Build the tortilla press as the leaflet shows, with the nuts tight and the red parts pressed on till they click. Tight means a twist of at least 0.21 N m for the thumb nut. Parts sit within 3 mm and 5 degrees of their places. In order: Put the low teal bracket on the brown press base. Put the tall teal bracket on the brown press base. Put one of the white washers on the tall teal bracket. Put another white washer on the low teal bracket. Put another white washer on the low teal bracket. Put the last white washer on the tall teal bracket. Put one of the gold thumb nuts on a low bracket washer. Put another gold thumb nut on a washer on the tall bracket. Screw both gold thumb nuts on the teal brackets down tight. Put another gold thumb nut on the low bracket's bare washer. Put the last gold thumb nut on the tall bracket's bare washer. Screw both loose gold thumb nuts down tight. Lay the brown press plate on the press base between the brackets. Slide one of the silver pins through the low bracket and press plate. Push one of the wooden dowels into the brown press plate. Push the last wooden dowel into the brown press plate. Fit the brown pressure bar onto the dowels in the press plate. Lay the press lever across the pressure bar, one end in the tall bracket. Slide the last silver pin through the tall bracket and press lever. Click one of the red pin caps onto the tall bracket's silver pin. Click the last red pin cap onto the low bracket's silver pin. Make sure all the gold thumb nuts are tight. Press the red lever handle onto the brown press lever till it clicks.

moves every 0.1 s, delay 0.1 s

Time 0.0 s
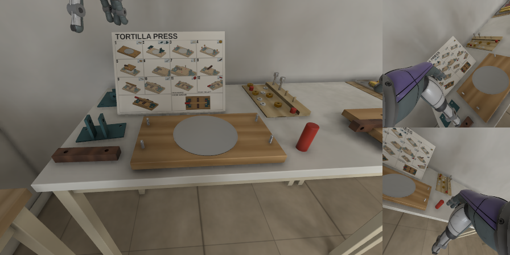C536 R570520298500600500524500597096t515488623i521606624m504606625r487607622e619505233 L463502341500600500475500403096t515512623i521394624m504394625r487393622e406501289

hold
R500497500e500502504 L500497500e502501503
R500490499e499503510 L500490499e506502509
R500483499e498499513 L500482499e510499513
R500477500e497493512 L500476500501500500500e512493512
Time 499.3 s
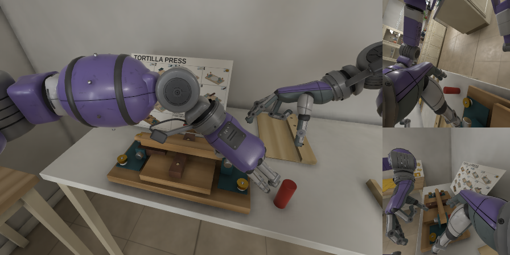C536 R550556334455580460429495570096t515488623i523606624m506606625r490540566e602539268 L531569314536587534431500572096t515513622i524396625m506394625r490460566e426528309

hold
hold
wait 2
R497508505504503495500t500506502i500498501m500499500 L489500509499492501500t500493502i500502501m500502500
R494518512508506490500t500512501i500493501m500493500 L477500519497484502500t500486502i500507501m500507500
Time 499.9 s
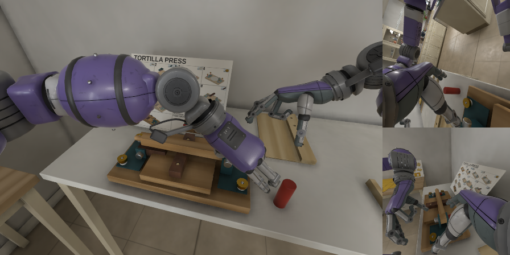C536 R550556334455580461429495570096t515488623i523606624m506606625r490540566e602539268 L530569315535587535430500571096t515513623i524396625m506394625r490460566e426528309

R490526517512509484500t500516501i500488501m500488500 L465498527495475503500t500483502i500512501m500512500
R488530519515512478500i501488500m500488500 L457496533494469504500t500487500i500511500m500512500e469488483
R488531520516512476500t500510500i501489500m500488500 L454496537493467504500t500490500i500509499m500512500e471488482
R488531519515511477500t499512500i500488500m500488500 L453496539493466503500t500489500i500509500m500512500
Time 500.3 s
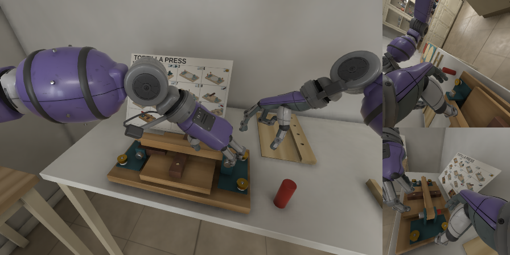C536 R547569342475595482439499579074t516504624i524592625m506594625r490540566e604540267 L513568328517591538408501538072t515495625i524409626m506407625r490460566e415525303

R488528518512510481500t499513500i500487500m500488500 L451498542492465502500t500486500i500511500m500512500
R491522515508508485500t500511500i500488500m500488500 L450500542492464500500i500512500m500512500
R495511508504504492500t500503500i500493500 L452502540492465499500t500497500i500511500m500511500
Rt501510499i499495500m500494499r500500499 L451503540492464499500t500498500i500505500m500505500e486498488
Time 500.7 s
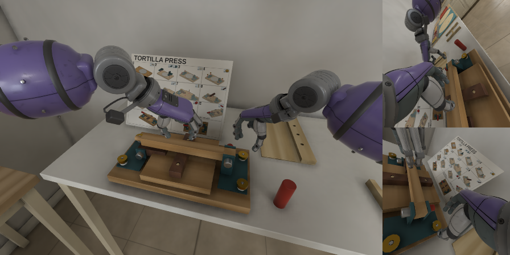C536 R543580350499600499450501586046t515518625i524578625m506579625r490540566e601539270 L491568345497595530401501486045t515481625i524422626m506421625r490460566e405524296

R500500500501500500500t500499500i500498500m500498500r500500501 L454505538493464498500t500501500i500501500m501500500e492496492
Rt500501500i500498500m500498500 L455507538493463497500t501489498i500505499m500504499r500500499
R500500500t501517496i499489498m500490498r500500499 L458509535493464495500t500499500i500502500m500502500r500500501
Rt500501500i500498500m500498500r501500500 L462512531494464494500t500492499i500505499m500505499r500499500
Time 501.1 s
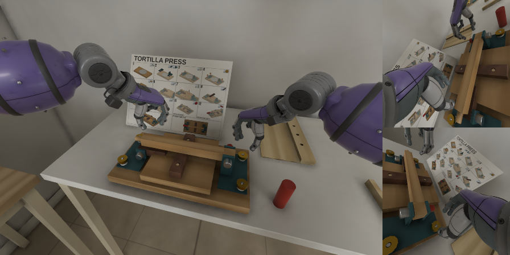C536 R543580350500600500450500587039t515520624i524574625m506575625r490540566e600539270 L471571361489598513423500437035t515477624i524428625m506426625r490460565e400524292

Rt501509498i500495499m500496499r500500499 L468513526496464494500t500503500i500499500m500500501r500500501
Rt499491502i501505501m500504501r500500501 L474515520496464494500
L484517513497466493500m500499500
L491518508499468493500t500502501e504502504
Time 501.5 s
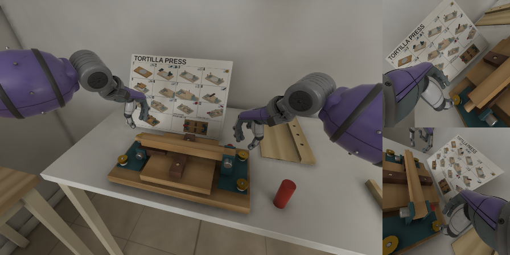C536 R543581350500600500450500587030t515526624i524571625m506571625r490540566e600540270 L457577371495600501467500406035t515478624i524428625m506427626r490460566e400526292

Rt500497500i500501500 L497511503500481496500e503499503
L500503501e502499502
Le501500501
hold
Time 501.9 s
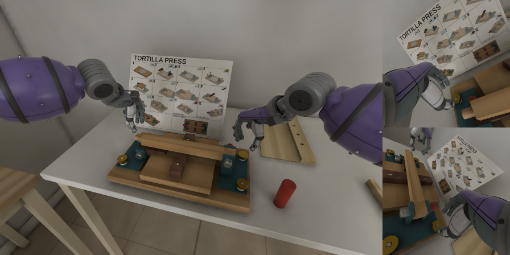C536 R543580350500600500450500587037t515521624i524573625m506573625r490540566e600540270 L456580372500600500490500401037t515479625i524428625m506428625r490460566e401526293

R500503500 L500504499
R500517500 L501517499
R500529500 L501529498
R500522500 L501522499
